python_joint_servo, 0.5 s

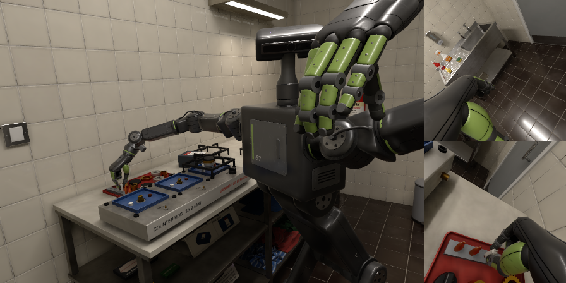R joints 57 86 -71 61 122 -49 -48, 430 -643 912, 0 0 -100, 99 17 0, 0, tips 15 37 124, 16 59 125, 7 44 66, -10 41 58, -21 41 53. L joints 27 115 16 100 115 -90 16, 326 426 1302, 0 0 -100, -100 0 0, 96, tips 15 12 123, 21 -106 124, 4 -106 125, -13 -107 122, -28 -104 102. Torso joints 430. Base. Camera 598 635 1350, -44 -87 -21, -88 46 -6
right.servo_j([1.003, 1.494, -1.233, 1.068, 2.121, -0.859, -0.837])
right.gripper.move(0.000)
right.move_thumb(0.015, 0.037, 0.124)
right.move_index(0.016, 0.059, 0.125)
right.move_middle(0.007, 0.044, 0.066)
right.move_ring(-0.010, 0.041, 0.058)
right.move_little(-0.021, 0.041, 0.053)
left.servo_j([0.465, 2.000, 0.274, 1.752, 2.000, -1.566, 0.279])
left.gripper.move(0.096)
left.move_thumb(0.015, 0.012, 0.123)
left.move_index(0.021, -0.106, 0.124)
left.move_middle(0.004, -0.106, 0.125)
left.move_ring(-0.013, -0.107, 0.122)
left.move_little(-0.028, -0.104, 0.102)
torso.move(0.430)
base.move(0.000, 0.000, 0.000)

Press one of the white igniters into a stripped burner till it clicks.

right.servo_j([1.090, 1.580, -1.141, 1.308, 1.940, -0.966, -0.610])
right.move_thumb(0.016, 0.048, 0.120)
right.move_index(0.018, 0.048, 0.122)
right.move_middle(0.007, 0.045, 0.063)
right.move_ring(-0.011, 0.043, 0.056)
right.move_little(-0.021, 0.042, 0.051)
